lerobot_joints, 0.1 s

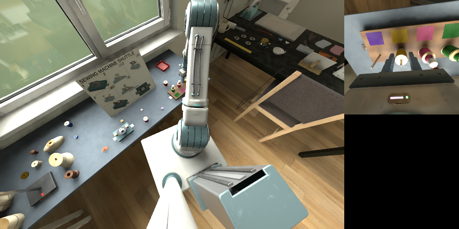R joints 27 47 0 103 0 30 -45, 517 -240 51, 1 -1 -100, -30 96 -1, 38. Torso joints 535. Base. Camera -21 124 764, 39 -18 -91, -42 -91 0
{"j1.pos": 27.3, "j2.pos": 46.9, "j3.pos": -0.4, "j4.pos": 102.6, "j5.pos": 0.1, "j6.pos": 29.9, "j7.pos": -44.9, "grip.pos": 35, "t1.pos": 534.8, "forward.pos": 0.0, "left.pos": 0.0, "turn_left.pos": 0.0}

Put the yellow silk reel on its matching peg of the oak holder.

{"j1.pos": 27.3, "j2.pos": 47.2, "j3.pos": -0.4, "j4.pos": 102.3, "j5.pos": 0.2, "j6.pos": 29.9, "j7.pos": -44.9, "grip.pos": 43, "t1.pos": 534.7, "forward.pos": 0.1, "left.pos": 0.0, "turn_left.pos": 0.0}
